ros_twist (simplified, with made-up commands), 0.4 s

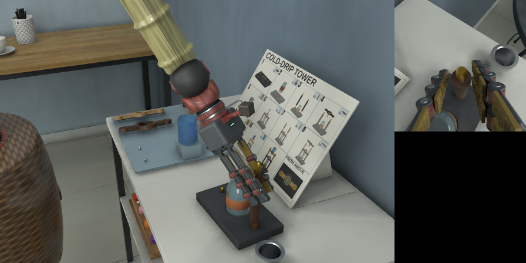R 554 -355 130, 29 -55 -78, -87 -49 2, 36. Base. Camera 83 -908 664, 44 76 -48, 86 -51 -2

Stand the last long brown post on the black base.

twist: {linear: {x: -0.042, y: 0.099, z: 0.116}, angular: {x: 0.00, y: 0.00, z: 0.05}}
gripper: {position: 0.036}
cmd_vel: {linear: {x: 0.000, y: 0.000}, angular: {z: 0.000}}
